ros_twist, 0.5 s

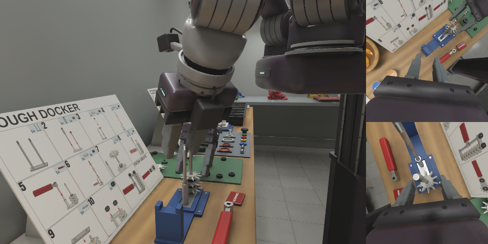R 325 108 74, 17 50 -85, 95 -31 1, 64. L 312 347 213, 30 -44 -84, -83 -56 0, 32. Base. Camera 246 719 326, 16 -97 -19, -99 -16 -2

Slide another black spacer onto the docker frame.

right_twist: {linear: {x: -0.093, y: -0.152, z: 0.031}, angular: {x: 0.00, y: 0.00, z: 0.21}}
right_gripper: {position: 0.038}
left_twist: {linear: {x: 0.000, y: 0.000, z: 0.000}, angular: {x: 0.00, y: 0.00, z: 0.00}}
left_gripper: {position: 0.032}
cmd_vel: {linear: {x: 0.000, y: 0.000}, angular: {z: 0.000}}
